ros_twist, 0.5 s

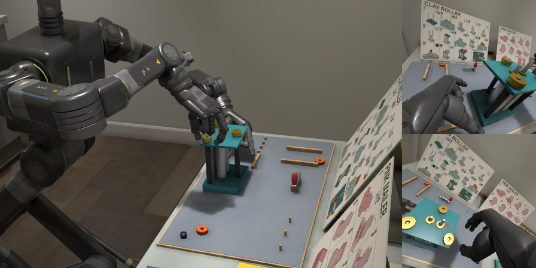R 476 -83 189, 0 0 -100, 99 -13 0, 38, tips 15 20 124, 24 73 126, 6 73 125, -10 40 66, -22 39 60. L 486 93 58, 1 -77 -64, -100 -2 0, 72, tips 15 12 123, 15 -106 124, 6 -44 74, -10 -40 66, -22 -40 59. Base. Camera 895 -1253 821, -31 84 -45, 94 32 -6

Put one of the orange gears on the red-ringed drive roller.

right_twist: {linear: {x: 0.027, y: -0.169, z: -0.157}, angular: {x: 0.00, y: 0.00, z: -0.46}}
right_gripper: {position: 0.038}
right_thumb: {thumb_x: 0.000, thumb_y: 0.000, thumb_z: 0.000}
right_index: {index_x: 0.000, index_y: 0.000, index_z: 0.000}
right_middle: {middle_x: 0.000, middle_y: 0.000, middle_z: 0.000}
right_ring: {ring_x: 0.000, ring_y: 0.000, ring_z: 0.000}
right_little: {little_x: 0.000, little_y: 0.000, little_z: 0.000}
left_twist: {linear: {x: 0.000, y: -0.001, z: -0.001}, angular: {x: 0.00, y: 0.00, z: 0.00}}
left_gripper: {position: 0.072}
left_thumb: {thumb_x: 0.000, thumb_y: 0.000, thumb_z: 0.000}
left_index: {index_x: 0.000, index_y: 0.000, index_z: 0.000}
left_middle: {middle_x: 0.000, middle_y: 0.000, middle_z: 0.000}
left_ring: {ring_x: 0.000, ring_y: 0.000, ring_z: 0.000}
left_little: {little_x: 0.000, little_y: 0.000, little_z: 0.000}
cmd_vel: {linear: {x: 0.000, y: 0.000}, angular: {z: 0.000}}
